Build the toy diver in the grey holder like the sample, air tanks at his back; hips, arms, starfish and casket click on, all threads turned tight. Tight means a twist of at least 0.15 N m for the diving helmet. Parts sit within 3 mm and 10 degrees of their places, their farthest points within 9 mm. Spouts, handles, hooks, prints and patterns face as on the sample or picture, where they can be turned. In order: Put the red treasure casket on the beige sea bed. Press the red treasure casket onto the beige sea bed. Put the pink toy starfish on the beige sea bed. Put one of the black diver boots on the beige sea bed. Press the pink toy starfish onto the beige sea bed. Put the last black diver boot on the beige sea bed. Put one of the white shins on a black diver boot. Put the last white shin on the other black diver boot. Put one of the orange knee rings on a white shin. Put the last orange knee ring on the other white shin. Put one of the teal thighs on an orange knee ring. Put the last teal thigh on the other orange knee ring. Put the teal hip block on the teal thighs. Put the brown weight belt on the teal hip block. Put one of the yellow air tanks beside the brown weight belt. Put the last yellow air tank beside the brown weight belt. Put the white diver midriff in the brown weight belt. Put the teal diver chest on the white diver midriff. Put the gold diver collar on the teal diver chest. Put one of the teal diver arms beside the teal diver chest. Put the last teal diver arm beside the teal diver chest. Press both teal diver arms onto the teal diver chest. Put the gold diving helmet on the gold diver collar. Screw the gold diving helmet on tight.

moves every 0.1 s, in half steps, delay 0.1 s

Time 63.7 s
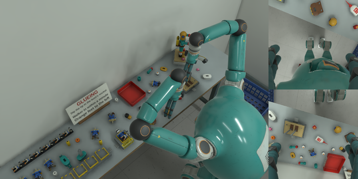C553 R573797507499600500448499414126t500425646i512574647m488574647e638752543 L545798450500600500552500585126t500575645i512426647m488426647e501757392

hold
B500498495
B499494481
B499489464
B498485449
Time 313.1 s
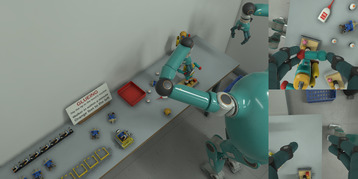C553 R664811585500600500566500425061t500460646i512538647m488539647e736769583 L572820528499600500426499567050t500534645i512466646m488468646e534775468

L538486505500520498500
L518494504500508498500
hold
L498500500500500500500
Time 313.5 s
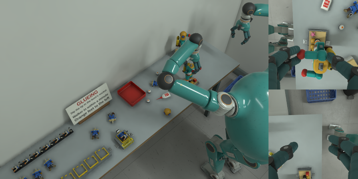C553 R664811584500600500566500425061t500460646i512538647m488539647e736769583 L580817529500600500435500576050t500534645i512466646m488468646e535774472

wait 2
L500500500
L498504498
L492512496500498498500
L490520494500498496500
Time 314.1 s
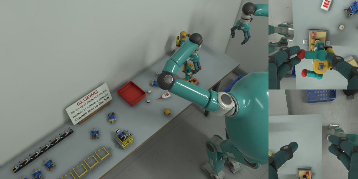C553 R664811585500600500566500425061t500460646i512538647m488539647e736769583 L579817529500600500435500576050t500534645i512466646m488468646e535774471

L494522496
L498520498
L500516500
L500510500
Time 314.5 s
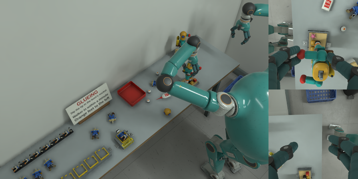C553 R664811585500600500566500425061t500460646i512538647m488539647e736769583 L578822528502600500435501576050t500534645i512466646m488468646e534777469

hold
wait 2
L500500500
L500502500t500492499i500507499m500506499
Lt500497500i500502500m500502500
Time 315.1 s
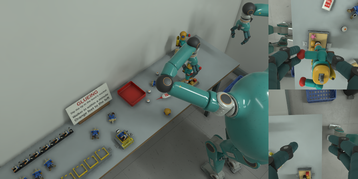C553 R664811585500600500566500425061t500460646i512538647m488539647e736769583 L578823528502600500434501576050t500534645i512466646m488468646e534777469

Lt500501500i500499500m500499500
Lt500502500i500498500m500498500
Lt500503500i500497500m500497500
Lt500504500i500496500m500496500
Li500496500m500496500
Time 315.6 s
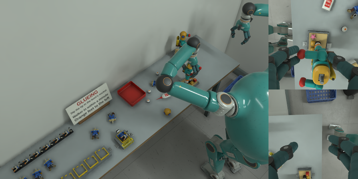C553 R664811584500600500566500425061t500460646i512538647m488539647e736769583 L578823528502600500434501576057t500538646i512463647m488465647e534777469

Lt500502500i500498500
Lm500498500
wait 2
R490500492500498500500t500503500i500498500m500498500 L500490498500510500500
R476502484500496500500t500506499i500495499m500495499 L500478494500520500500
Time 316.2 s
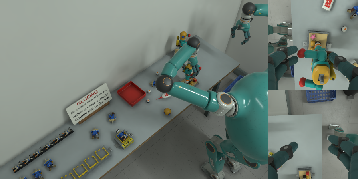C553 R664811584500600500566500425061t500460646i512538647m488539647e735769583 L578823528502600500435501576061t500540646i512461647m488462647e534777469

R456502471500494500500t500503500i500498500m500498500 L500466484500534502500
R435502457500492500500t500499500i500500499 L502460474500542502500t500499500m500501500
R417504443500488500500i500502500m500501500 L502466472500536502500t500496500i500503500m500503500
R405504435500486500500t500498500m500501500e402474505 L500478478500526500500t500499500i500501500m500501500
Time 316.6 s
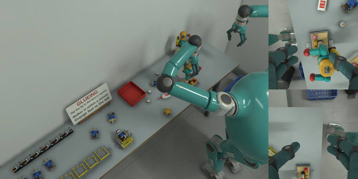C553 R652811577500600500570500429056t500463646i512536646m488536647e722765586 L578816524500600500457500590061t500540646i512461647m488462647e534775467

R401504433500484500500e396474498 L500490490500514500500t500495500i500504500m500503500e502492488
R403504433500484502500e394480492 Lt500501500i500501500m500499500
R403506433498486502500e394484486 L500500500m500499500
R403506433498486502500 Lt500502500i500499500m500499500
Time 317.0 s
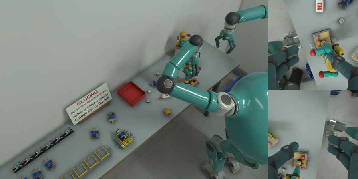C553 R633812563501600501577500437058t500462646i512537646m488537647e704761585 L578814522500600500465500594055t500536646i512464647m488464647e534774465

R403506433500486500500
R405504435500486500500
R415504441500486502500
R427504451500488502500
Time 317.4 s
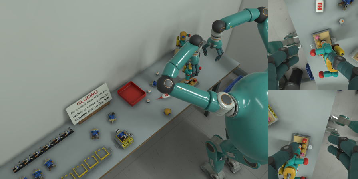C553 R612813549501600500584499445058t500462646i512537646m488537647e679760578 L578814522500600499465501594058t500538646i512463647m488463647e534774465

R449502465
R470502480500496502500
R488500492
R498500498
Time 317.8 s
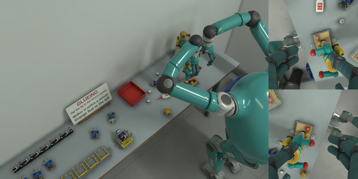C553 R600814541501600500587500450058t500462646i512537646m488537647e667760572 L578814522500600499465500594058t500538646i512463647m488463647e534774465

hold
hold
R498512502 L500514498
R498524502498500500500 L500524498502500500500
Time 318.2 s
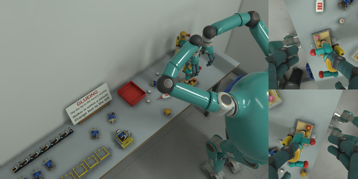C553 R599815540500600500587500451058t500462646i512537646m488537647e666761572 L578815522500600500465500594058t500538646i512463647m488463647e534774465

R498524500 L500522498
R500518500 L500518500
R500518500e500500500 L500518500
R500520500 L500520500
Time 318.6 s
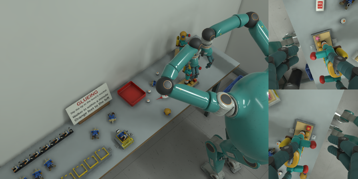C553 R599819540500600499587500451058t500462646i512537646m488537647e666763573 L578819522500600500465500594058t500538646i512463647m488463647e533776464

R502524500 L500522498
R500530502 L500528500t500499500
R500534502 L498532500
R500536500 L498536500
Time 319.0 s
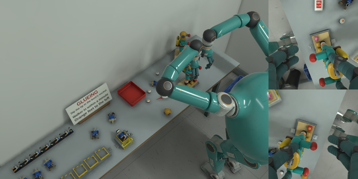C553 R599820540497600501587503450057t500463644i512537646m488537647e667762573 L578820522499600504465496593058t500538644i512463647m488463647e533776463

R500536500t500499502
R500534502 Lt500500502
R500524502 L500520500t500500503
R500510502t500499503 L500508498
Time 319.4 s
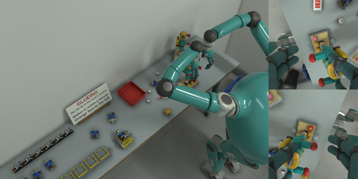C553 R599820540495600502587505450057t500462644i512537646m488537647e668762574 L578820522498600506464494593058t500538644i512463647m488463647e533777462

R500498502 L498496500
R500486500 L500486500
R500478500 L500476500
R500472498t500500499 L500470500
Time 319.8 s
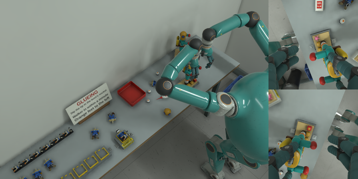C553 R599817541499600500587501451058t500462647i512537646m488537647e667761573 L578817522500600501465499594058t500538647i512463647m488463647e533776464

R502478500 L500476500t500500499
R500486500 L500486500
R500492500
hold
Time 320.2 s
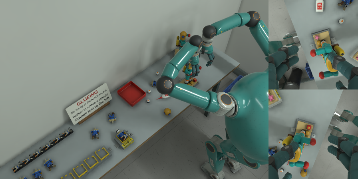C553 R599814540500600500587500451058t500462646i512537646m488537647e667760572 L578814522500600501465499594057t500538646i512463647m488463647e534775465

L500500500
hold
R502500502 L500502498t500497500i500503500m500503500
R510500506 L494508492t500496500
R522498510 L486514484500498500500t500498500
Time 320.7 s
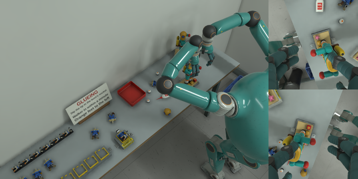C553 R600813541500600500587500451058t500462646i512537646m488537647e667760572 L578814521500600500465500594056t500537646i512464647m488464647e534775465

R542494517 L472528468500496500500t500496500i500503500m500503500
R560490527 L457542453500494500500t500501500i500501500m500501500
R568488531 L447554439500494500500
R566488529 L439562431500494500500t500501500i500499500
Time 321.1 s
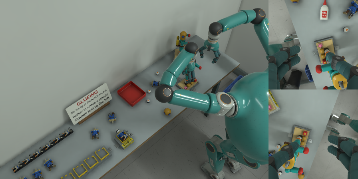C553 R612811546500600500587500451058t500462646i512537646m488537647e679759578 L569823511500600501462499592051t500535646i512466647m488466647e532779448

R548492521502500498500e548492513 L437564427498492500500
R528496514 L435564427498492500500
R512498506 L435564429500492500500
L437564429500492500500
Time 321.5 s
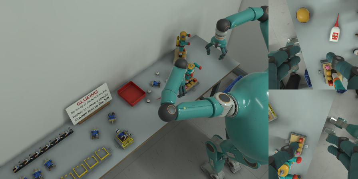C553 R619810550500600500587500451058t500462646i512537646m488537647e686758580 L557835497500600500457500590052t500535646i512466647m488466647e535782429

R500500500500500500500 L445556437500494500500e541502421
L453548447500494502500
L467532462
L480520476
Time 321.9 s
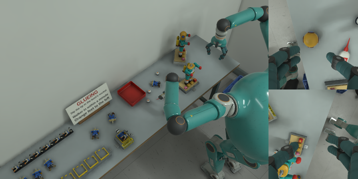C553 R620810550500600500587500451058t500462646i512537646m488537647e687759580 L545848483500600500453500588052t500535646i512466647m488466647e545782409

L490510490500498500500
hold
hold
L502506500
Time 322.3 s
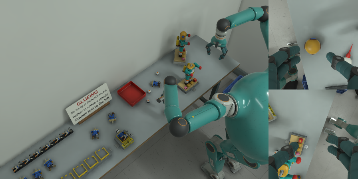C553 R620810550500600500587500451058t500462646i512537646m488537647e687759580 L543849482500600500452500588052t500535646i512466647m488466647e546782407

L502518500
L502534500
L500546498
L500548498
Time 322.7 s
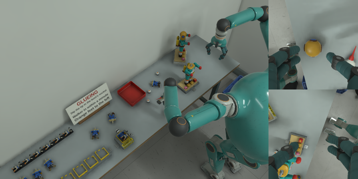C553 R620810550500600500587500451058t500462646i512537646m488537647e687759580 L544856481500600500452500588052t500535646i512466647m488466647e545781408

L500542500t500497500i500503500m500502500
L500530500t500496500m500503500
L500520500t500498500
Lt500496499i500503499m500503499
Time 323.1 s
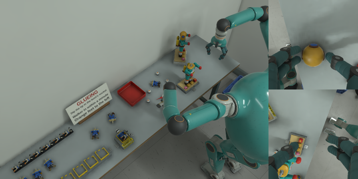C553 R620810550500600500587500451058t500462646i512537646m488537647e687759580 L544863481500600500452500588047t500532646i512468647m488468647e544782410

Lt500500499i500501500m500501500
Lt500501500
L500500500t500496500i500504500m500504500
Lt500496500i500505500
Lm500505500
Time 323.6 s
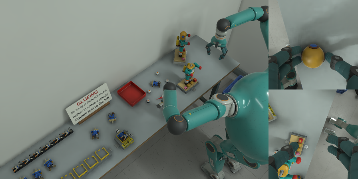C553 R620810550500600500587500451058t500462646i512537646m488537647e687759580 L544863481500600500452500588042t500530645i512470646m488471646e544782410

Lt500496500i500505500m500505500
Lt500501500i500505500m500499500
Lt500500501i500500501m500501500
Lt500496499i500502499m500503499
Lt500491498i500504499m500506499
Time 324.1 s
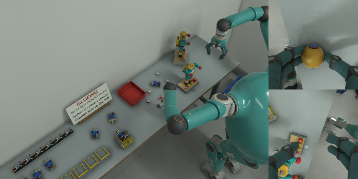C553 R620810550500600500587500451058t500462646i512537646m488537647e687759580 L544863481500600500452500588039t500530646i512474647m488473647e544782410

hold
Li500505499m500506499
L500494500i500506499m500507499
L500484500
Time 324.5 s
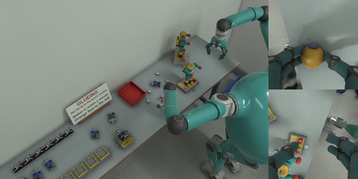C553 R620810550500600500587500451058t500462646i512537646m488537647e687759580 L544863481500600500452500588036t500527645i512474647m488473647e544782410

L500468500
L500450500
L500446500e506504490
L500458500
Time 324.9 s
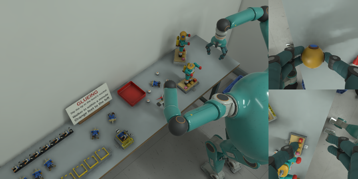C553 R620810550500600500587500451058t500462646i512537646m488537647e687758580 L544855481500600500452500588036t500528645i512475647m488474647e546781408

L500476500t500491498i500506498m500507498
Lt500490497i500507498m500508498
L500498500t500489497
hold
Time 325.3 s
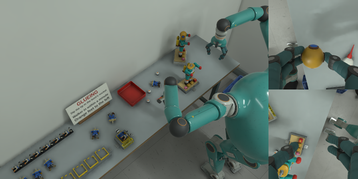C553 R620810550500600500587500451058t500462646i512537646m488537647e687758580 L544850481500600500452500588035t500527645i512475647m488474647e546782407

hold
L500494510498494500500
L502484524498488500500
L505472546500478500500
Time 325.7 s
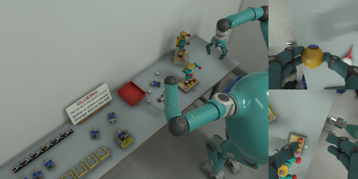C553 R620810549500600500587500451058t500462646i512537646m488537647e687758580 L544849483500600499449501586035t500527645i512475647m488474647e545782408

L507462564500466500500
L511450580500454500500
L513442592500448500500
L519438596500446500500
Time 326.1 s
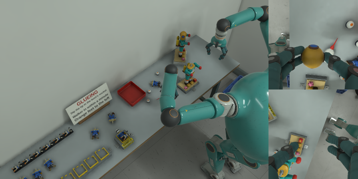C553 R619810550500600500587500451058t500462646i512537646m488537647e687758580 L546840498500600500427500568035t500527645i512475647m488474647e537783422

L527438594500444500500
L537438587500442500500e486488608
L545438583500442500500e498478606
L551440573500448500500
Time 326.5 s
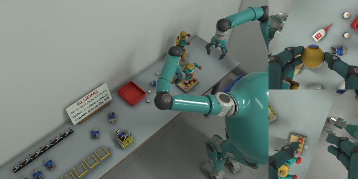C553 R619810550500600500587500451058t500462646i512537646m488537647e687758580 L552826518500600500405500531035t500527645i512475647m488474647e531782446

L553448559500454500500
L549458543500462500500
L538468531500470500500
L534476525500474500500
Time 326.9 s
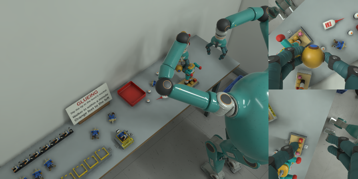C553 R620810550500600500587500451058t500462646i512537646m488537647e687758580 L564814531500600499400500497035t500527645i512475647m488474647e534776467

L532478526500476500500
L532478526500476500500t500491498i500506498m500507498
L534478525500474500500t500493499i500505499m500506499
L536482525500472500500
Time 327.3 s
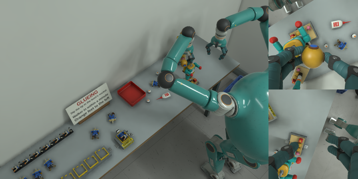C553 R620810550500600500587500451058t500462646i512537646m488537647e687758580 L571810537500600499403500477036t500527645i512475646m488474647e537773475

L534488525500472500500t500493498e520472524
L524500520502476500500e518470512
L514508512502480500500e510484506
L508508504500488500500
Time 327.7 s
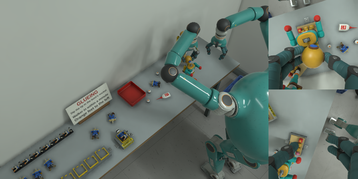C553 R620810550500600500587500451058t500462646i512537646m488537647e687758580 L577809541500600500409500460036t500527645i512475647m488474647e540768479

hold
hold
hold
L508502492502500500500
L516504486504498500500
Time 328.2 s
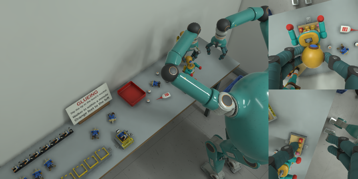C553 R620810550500600500587500451058t500462646i512537646m488537647e687758580 L578809542500600500409500458036t500527645i512475647m488474647e541768479

L520504484
L520506486502498500500
L512508492
L506510496502500500500
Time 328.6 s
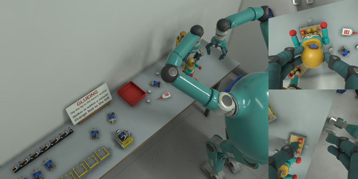C553 R620810550500600500587500451058t500462646i512537646m488537647e687758580 L582811538500600502410501457036t500527645i512475647m488474647e540768477

L502512498
L500510500
L498506500
hold
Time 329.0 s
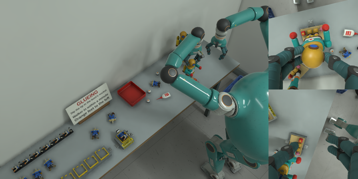C553 R620810550500600500587500451058t500462646i512537646m488537647e687758580 L582813538500600503410501457036t500527645i512475647m488474647e540768477

hold
L500506502496500500500t500491498i500506498m500508498
L500510502494504498500t500486496i500511497m500512496
L498508502496522500500t500483495i500512496m500514496
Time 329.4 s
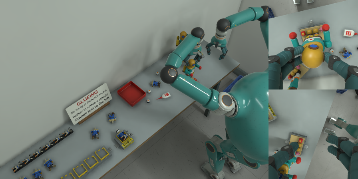C553 R620810550500600500587500451058t500462646i512537646m488537647e687758580 L582814538500600501410501457035t500527645i512475646m488474647e540769478

L498504500498546500500i500513497m500514496
L500504500500574500500t500481494i500515496m500516496
L500504500500596500500t500479492i500516495m500518494
L498504502500606500500t500477491i500518494m500520494e498512508
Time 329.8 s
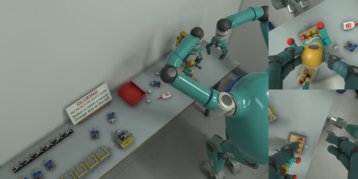C553 R620810549500600500587500451058t500462646i512537646m488537647e687758580 L582814538500600500400500498034t500526645i512476646m488474646e539772479

L498504502500608500500
L500502500500608500500
L500502500500608500500
L500504502500608500500
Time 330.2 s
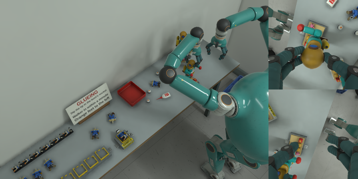C553 R620810550500600500587500451058t500462646i512537646m488537647e687759580 L582814538500600499423501564034t500526645i512476646m488474646e538774481

L500502500502608500500e498514508
L502502500502608500500e500500500
L502504500500608500500e500496498
L500502498500606500500
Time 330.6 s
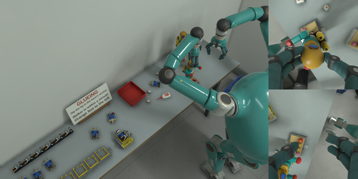C553 R620810550500600500587500451058t500462646i512537646m488537647e687758580 L582814539500600500504500600034t500526645i512476646m488475646e538776482

L500502498500606500500e498504500
L500502498502608500500e500496496
L500502498502606500500
L500502498500606500500e500498498
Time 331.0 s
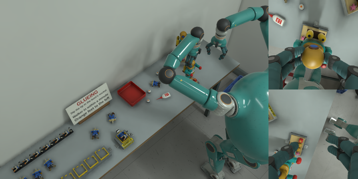C553 R620810550500600500587500451058t500462646i512537646m488537647e687758580 L582814539500600500575500566034t500526645i512476646m488475646e538777483

L500502498500608500500
L500502498502606500500e498506500
L500502498502606500500e500496496
R500500500 L498500498500606500500e500496496
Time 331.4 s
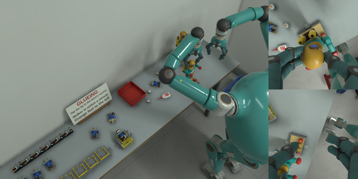C553 R620810550500600500587500451058t500462646i512537646m488537647e687758580 L583814538500600500600500491034t500526645i512476646m488475646e538777482

L498500498500606500500
L500502500500608500500e500498498
L500500500500608500500
L498500498500606500500e498502498
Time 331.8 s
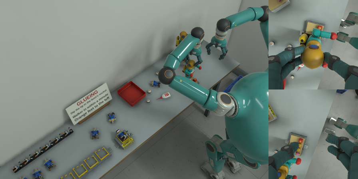C553 R620810550500600500587500451058t500462646i512537646m488537647e687758580 L583814538500600500562500421034t500526645i512476646m488475646e538777483

L498500500500606498500e500496496
L498500500500606500500
L498500500502602500500e498508502
L498500500500584500500
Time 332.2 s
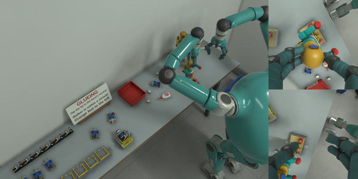C553 R620810550500600500587500451058t500462646i512537646m488537647e687758580 L582814538500600500496500400034t500526645i512476646m488475646e538778483

L498500498500562500500t500482494i500513496m500515496
L500500500500534500500t500494499i500505499m500505499
Lt500501500i500499500m500499500
Lt500502500i500498500m500498500
